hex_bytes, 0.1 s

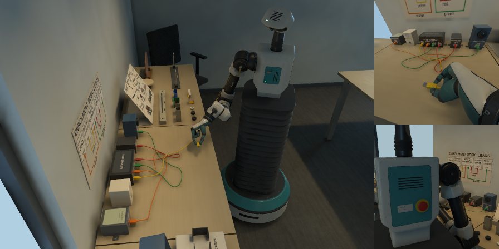R 48 975 1209, 0 77 -64, -100 -2 -1, 3, tips 15 34 124, 16 60 125, 7 45 63, -10 43 56, -22 42 51. Base. Camera 1048, -1 58 82, 100 1 0

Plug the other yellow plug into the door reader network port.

800800800800800800FFF80080080080080080080080080080080080080080080089E8437E4
